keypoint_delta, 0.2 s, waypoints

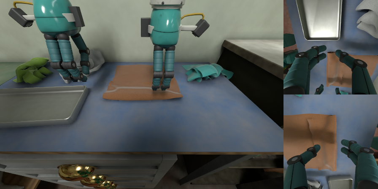R 45 156 237, 0 100 0, 0 0 -100, 54, tips 0 -36 145, 12 35 147, -12 35 147. L -159 139 235, 0 100 -8, 0 8 100, 23, tips 0 21 146, 12 -19 147, -12 -19 146. Base. Head 0 43. Camera 1049, 0 68 73, 100 0 0

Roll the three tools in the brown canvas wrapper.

R474510502499501504499501495t500498500i500502500m500502500 L500500500500501504500500495t500500500i500499500m500500500 B499500500 E504496
